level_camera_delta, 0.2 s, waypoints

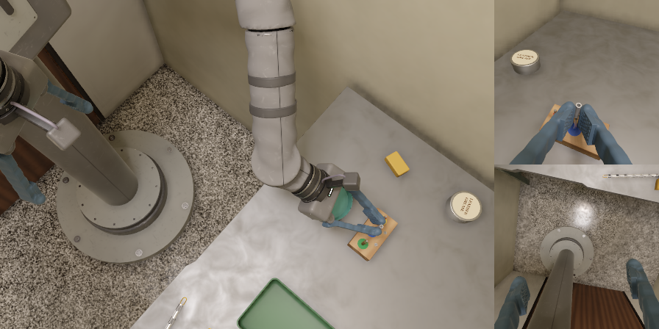R -265 563 217, 0 100 0, -34 0 -94, 124. L 235 859 171, 78 53 -33, -43 7 -90, 5. Camera 1736, -1 95 32, 100 1 0

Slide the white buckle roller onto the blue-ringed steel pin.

L500500500500500500501
